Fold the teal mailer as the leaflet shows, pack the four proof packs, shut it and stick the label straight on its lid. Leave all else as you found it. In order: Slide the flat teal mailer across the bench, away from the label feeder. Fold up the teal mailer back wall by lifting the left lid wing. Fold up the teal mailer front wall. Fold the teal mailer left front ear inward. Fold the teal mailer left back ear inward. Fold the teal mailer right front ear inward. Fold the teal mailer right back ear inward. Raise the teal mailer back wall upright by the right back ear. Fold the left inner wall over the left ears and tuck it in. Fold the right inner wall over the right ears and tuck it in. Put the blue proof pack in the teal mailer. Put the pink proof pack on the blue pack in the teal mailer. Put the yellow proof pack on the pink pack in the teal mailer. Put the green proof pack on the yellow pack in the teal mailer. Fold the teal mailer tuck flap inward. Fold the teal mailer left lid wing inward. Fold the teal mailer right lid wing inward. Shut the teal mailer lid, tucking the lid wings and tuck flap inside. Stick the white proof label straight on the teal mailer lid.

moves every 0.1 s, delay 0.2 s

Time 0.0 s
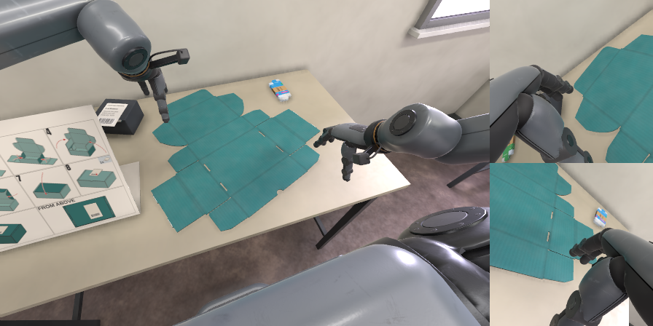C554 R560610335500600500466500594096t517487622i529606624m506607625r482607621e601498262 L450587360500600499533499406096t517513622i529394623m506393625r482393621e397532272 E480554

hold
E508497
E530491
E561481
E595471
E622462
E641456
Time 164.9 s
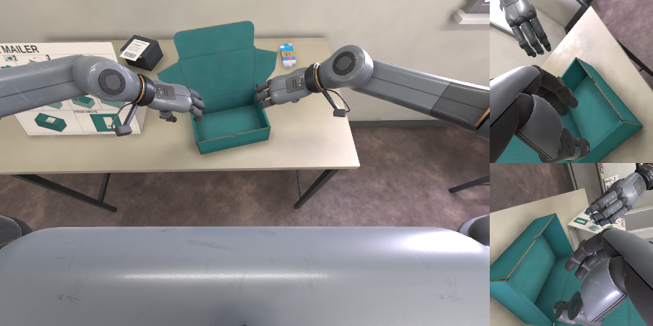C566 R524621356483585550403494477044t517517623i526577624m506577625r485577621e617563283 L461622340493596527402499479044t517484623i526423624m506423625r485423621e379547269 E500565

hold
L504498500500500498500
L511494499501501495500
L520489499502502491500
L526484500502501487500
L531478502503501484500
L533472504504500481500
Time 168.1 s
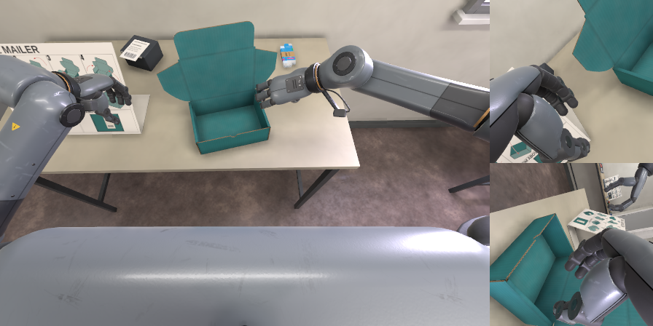C566 R524621356483585550403494477044t517517623i526577624m506577625r485577621e617564282 L420614339501600501486501401044t517484623i526423624m506423625r485423621e388590233 E500565

hold
R498499500
R493494500501500503500
R486486500503501509500
R479477501505502514500
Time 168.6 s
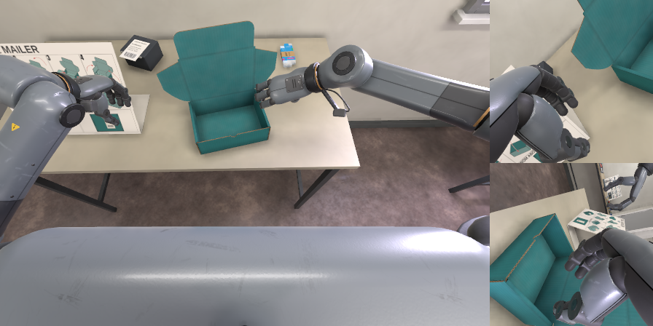C566 R524620356483585550403494477044t517517623i526577624m506577625r485577621e617564283 L420614339500600500486500401044t517484623i526423624m506423625r485423621e388590233 E500565

R475467504508504518500
R476458507509507522500e500520488
R483450510509511525500e500523484
R494444514509517526500e499528479
R510443518509522526500e498531474
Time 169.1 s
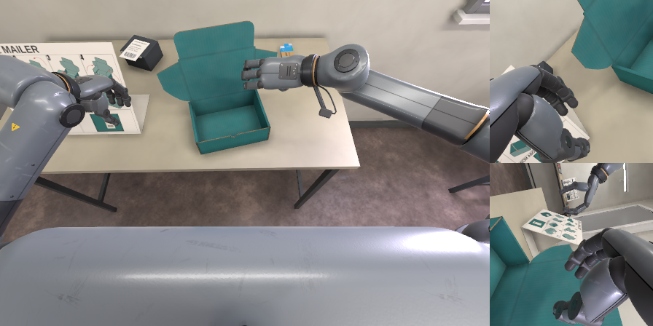C566 R512603358463569562408466482044t517517623i526577624m506577625r485577621e617571279 L420614339500600500486500401044t517484623i526423624m506423625r485423621e388590233 E500565

R530448521506527525500
R550459522502531522500e496533464
R566473518497534517500e494532459
R579492511491535512500e493530455
R587510500485535508500e492526452
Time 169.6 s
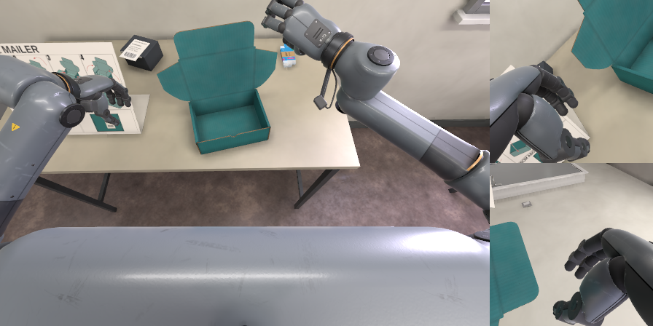C566 R526576369472547584430430515044t517517623i526577624m506577625r485577621e616585265 L420614339500600500486500401044t517484623i526423624m506423625r485423621e388590233 E500565

R587527489478532506500e492519453
R578540480472527505500e494511460
R561547476469521506500e498504471
R544547474468516507500e501498482
R531542472469511507500e503495488
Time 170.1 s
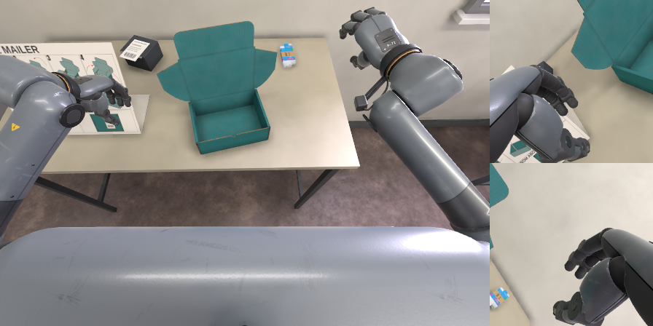C566 R570588364508574566464440571044t517517623i526577624m506577625r485577621e614595242 L420614339500600500486500401044t517484623i526423624m506423625r485423621e388590233 E500565

R522536470471508507500e505494492
R515530469474506506500e505493494
R510523471478504505500e504494496
R506517475482503504500e504495497
R504512480486502503500e503496498
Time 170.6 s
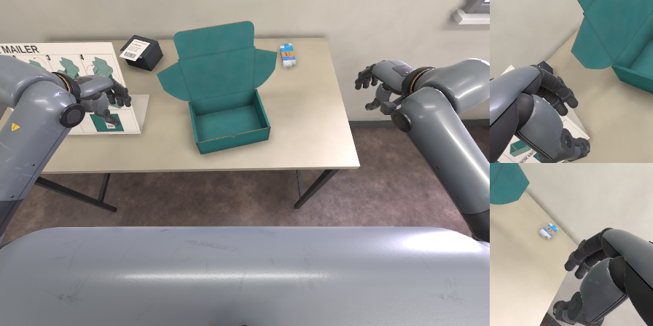C566 R584609347504598519483482597044t517517623i526577624m506577625r485577621e615593234 L420614339500600500486500401044t517484623i526423624m506423625r485423621e388590233 E500565

R502507486490501502500
R501503492494500501500
hold
R500500500
hold
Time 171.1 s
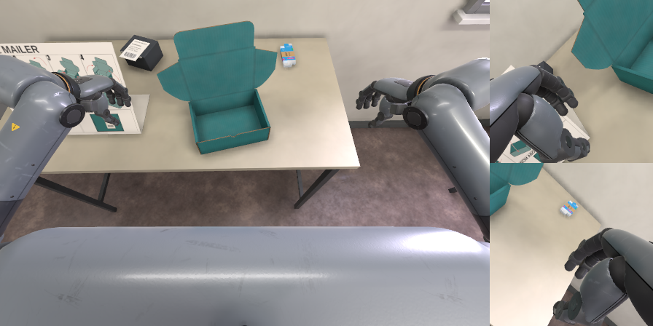C566 R585614339500600500486500599044t517517623i526577624m506577625r485577621e617591233 L420614339500600500486500401044t517484623i526423624m506423625r485423621e388590233 E500565

hold
R500499500 L500499500
R500494500e499495500 L500494500e500495500
R500486500e499487500 L500486500e500486500
R500479500e500480500 L500478500e500480500
R500474500e501477501 L500474499e499478501
R500474500e501478501 L500475500e499478501
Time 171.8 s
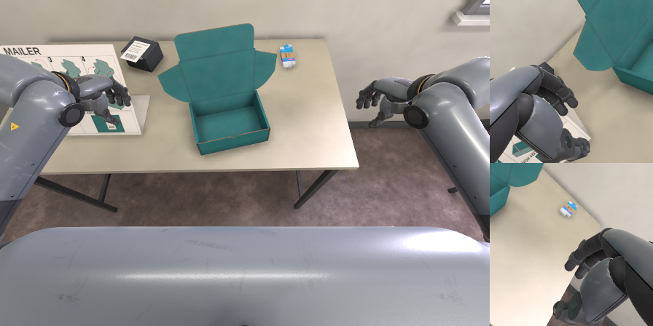C566 R585614339500600500486500599044t517517623i526577624m506577625r485577621e617591233 L420614339500600500486500401044t517484623i526423624m506423625r485423621e388590233 E500565

R500477500e500479500 L500478500e500479501
R500479500e500479500 L500479500e500479500
R500480500e500479499 L500479500e500479500
R500481500e500479499 L500481500e500479500
R500486500e499481498 L500486500e501481498
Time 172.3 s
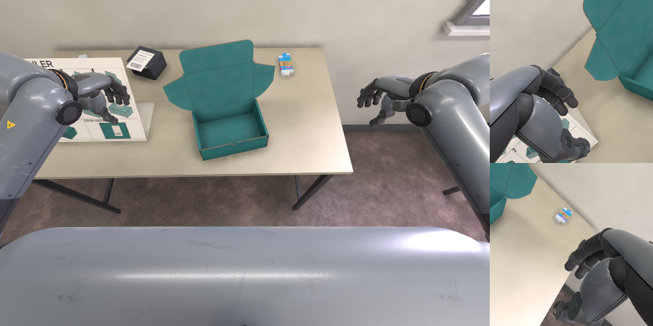C566 R585612339500600500486500599044t517517623i526577624m506577625r485577621e617591234 L420612339500600500486500401044t517484623i526423624m506423625r485423621e388590234 E500565

R500493500e498489498 L500493500e501488498
Re499497499 Le501496499
hold
hold
hold
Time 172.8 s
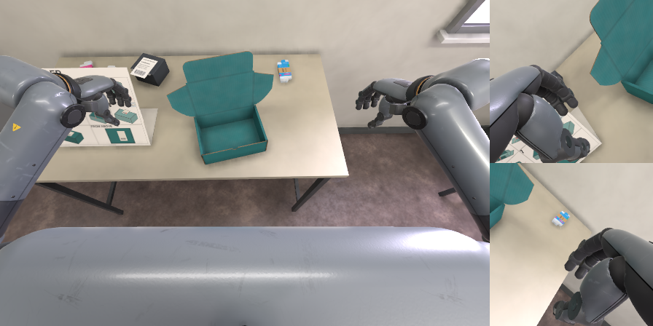C566 R585614339500600500486500599044t517517623i526577624m506577625r485577621e616591233 L420614339500600500486500401044t517484623i526423624m506423625r485423621e388590233 E500565

hold
B505500500
B514500500
B525500500
B535500500
